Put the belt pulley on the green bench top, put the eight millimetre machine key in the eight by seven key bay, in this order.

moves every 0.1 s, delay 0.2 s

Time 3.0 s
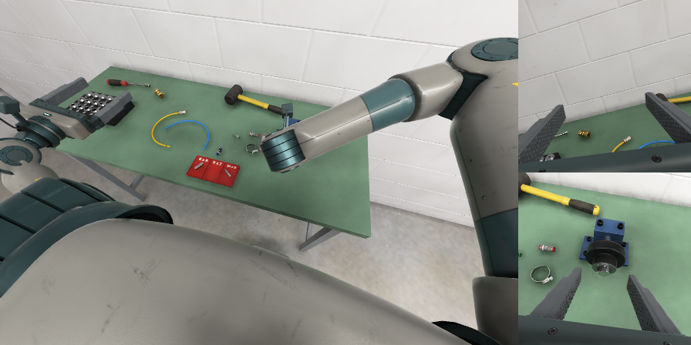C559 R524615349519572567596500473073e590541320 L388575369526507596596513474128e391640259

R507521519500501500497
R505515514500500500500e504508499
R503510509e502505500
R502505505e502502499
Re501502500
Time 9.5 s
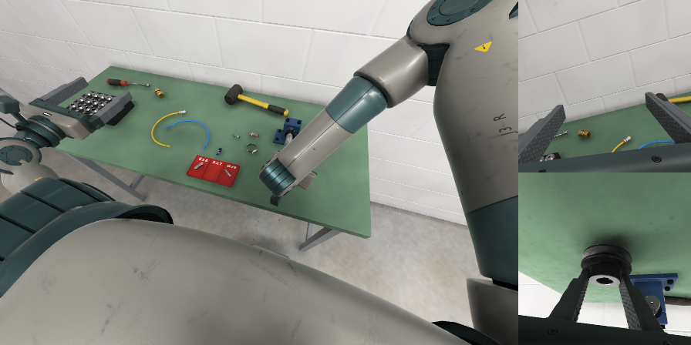C559 R539630338542569560419498559048e568527322 L388575369526507596596513474128e391640259

R500505498e509516502
R501503499500500500514e509513501
Re506510500
hold
hold
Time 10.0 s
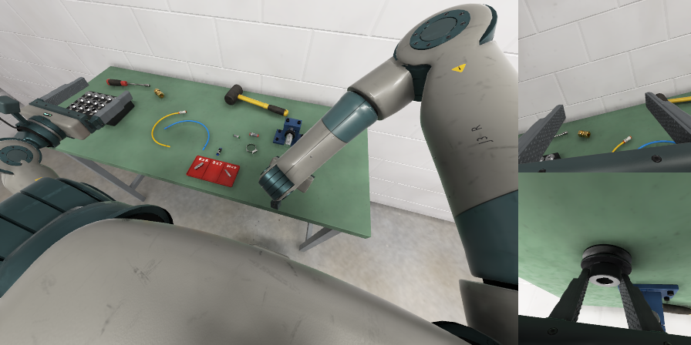C559 R539635338542568560418500558048e570534323 L388576369526507596596513474128e391640259

hold
hold
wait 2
R501500499
R501501499
hold
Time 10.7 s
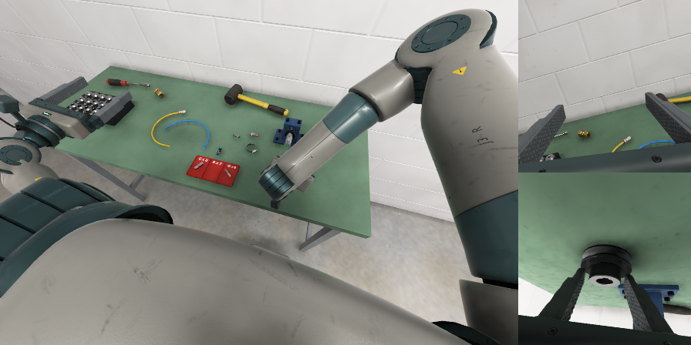C559 R539634338542568560419500558062e571535323 L388575369526507596596513474128e390640260

hold
hold
R499494497
R498486496500501501500
R497474493502505505500
R496466491505511510500
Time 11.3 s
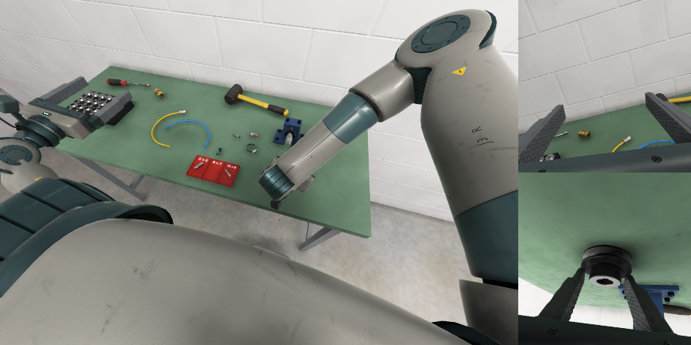C559 R539634338542568560419500558062e571535323 L388575369526507596596513474128e390640260

R495465491509520517500
R496469493512528523497e518490496
R497474495513533527500e511480494
R497476497514535529494e513478494
R495476497514535529500e516485494
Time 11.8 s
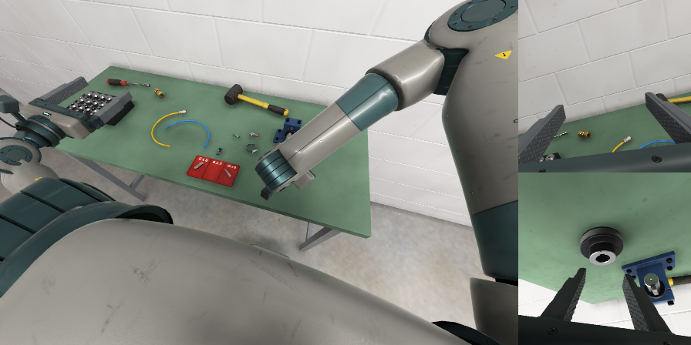C559 R536621335542571556438477575059e576530322 L388575369526507596596513474128e390640260

R495476499514535529495e517484493
R496477501514535529500e517485492
R495478505515535529494e520491493
R494480507514535529500e523501494
R493482511514534529494
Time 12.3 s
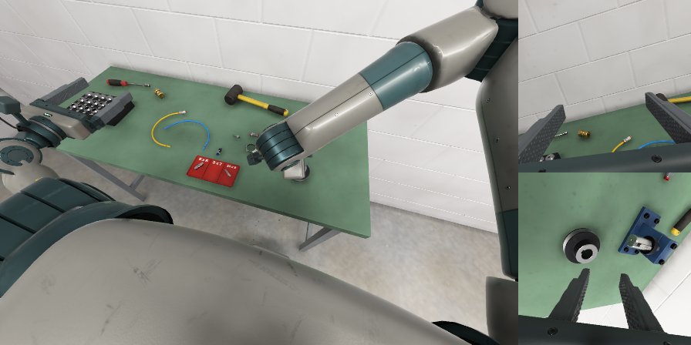C559 R534611335537578551501445584042e582522319 L388576369526507596596513474128e391640259

R493485514514534529500
R493488517515535529494
R494492519515535529500
R494494521515535529494
R494497521514534529500
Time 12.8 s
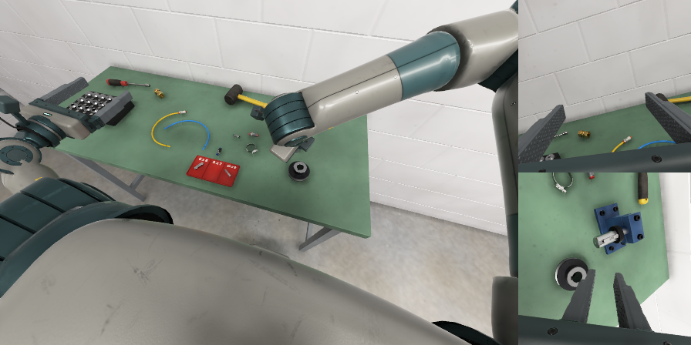C559 R531605341528582550564445553030e592525317 L388575369526507596596513474128e391640260

R494498521514534529500
R495500521515534529500
R495502522515534528500e509531500
R496509524513530525500e506533500
R496515525510524520500e502531501
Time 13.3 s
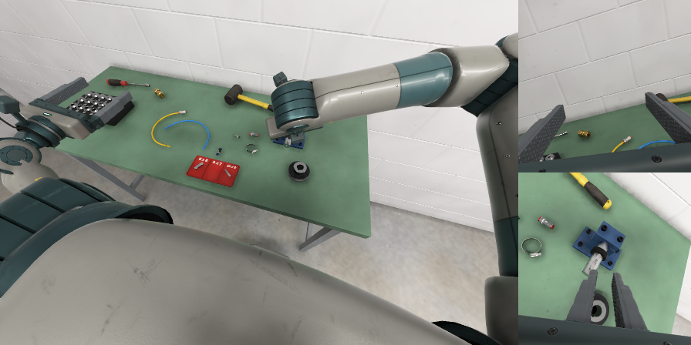C559 R528604351520581555597476500024e598537316 L388575369526507596596513474128e391640259

R498518520507515513500
R500516513
R501510505
hold
hold
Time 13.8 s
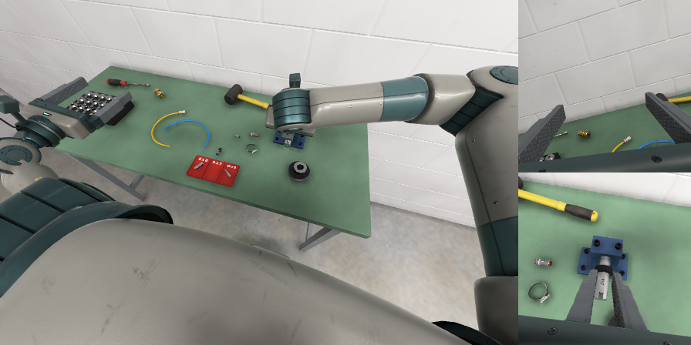C559 R527610360517579559596500472024e600549316 L388575369526507596596513474128e390640259

hold
R501503500500500500497
R501507502499500500494
R501512504
R501514504
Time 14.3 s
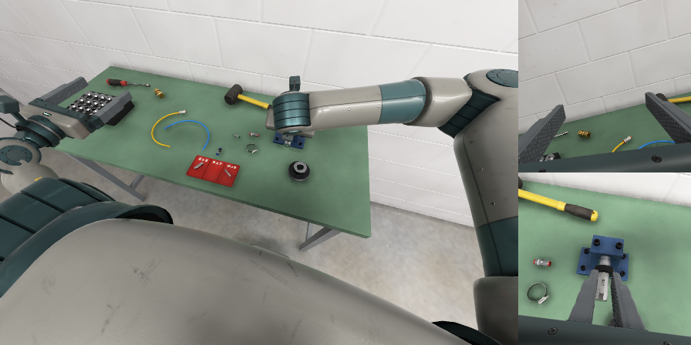C559 R527612360517579559596500472018e600550316 L388575369526507596596513474128e390640260

R501513503
R501509502
hold
R501502500
hold
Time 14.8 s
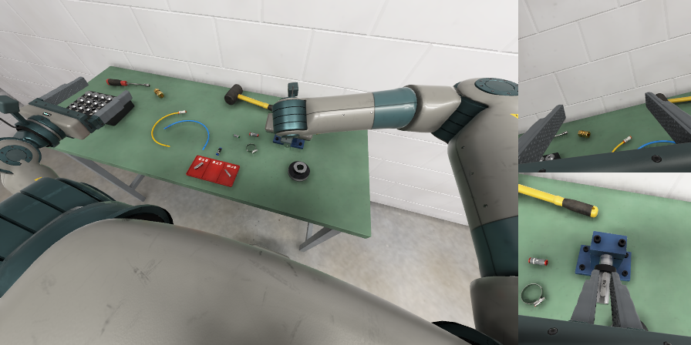C559 R527617362517579558596500472018e600554316 L388575369526507596596513474128e390640259

hold
hold
R501499498500500500482
hold
hold
hold
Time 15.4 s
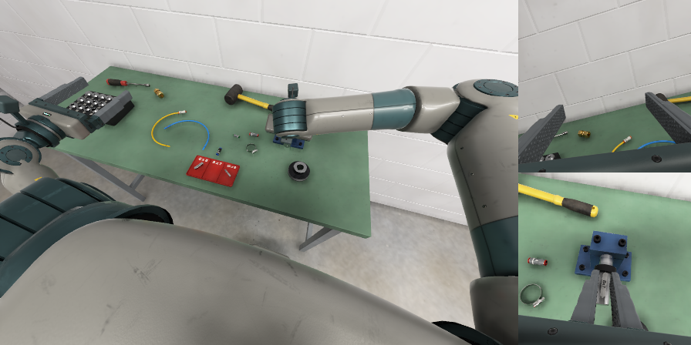C559 R527617363517579558596500472013e600554316 L388575369526507596596513474128e390640259

R501498500
R500495499
R498488498
R494481496
R482479493500499500500
